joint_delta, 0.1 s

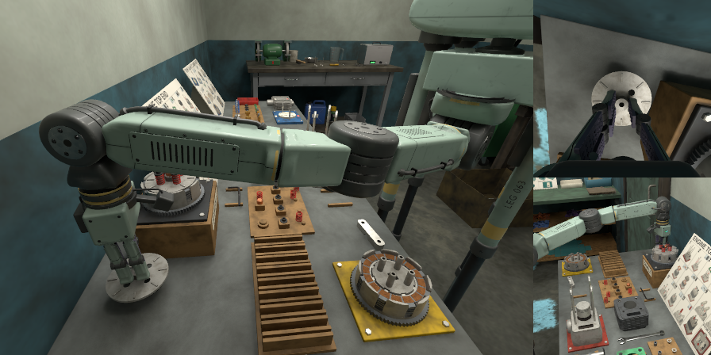R joints 2 98 89 40 -95 -97 -18, 869 -263 69, 1 -1 -100, -42 -91 0, 20. Torso joints 596. Base. Camera 903 116 431, -58 -64 -51, -75 67 1

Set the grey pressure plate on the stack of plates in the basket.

R394530480677464484428492 B500500500
